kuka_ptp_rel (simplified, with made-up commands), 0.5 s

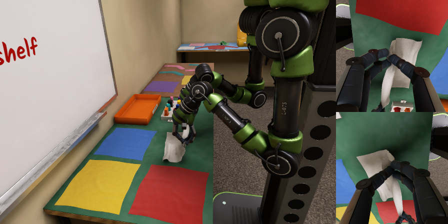R joints -33 -12 138 -23 -92 -151, 370 -85 115, 0 0 -100, -100 8 0, 0, tips 0 -4 146, 12 6 147, -12 8 148. L joints -28 -15 139 -21 -89 -153, 368 114 107, 0 0 -100, 99 10 0, 0, tips 0 4 145, 12 -14 145, -12 -8 147. Torso joints 599. Base. Camera 252 822 614, 22 -86 -46, -98 -21 -6

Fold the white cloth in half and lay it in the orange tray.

R: PTP_REL {A1 -0.81, A2 -1.50, A3 0.10, A4 -0.20, A5 1.20, A6 0.69}
L: PTP_REL {A1 -0.97, A2 -1.81, A3 0.08, A4 -0.48, A5 1.35, A6 1.05}
L: GRIP(0.4)
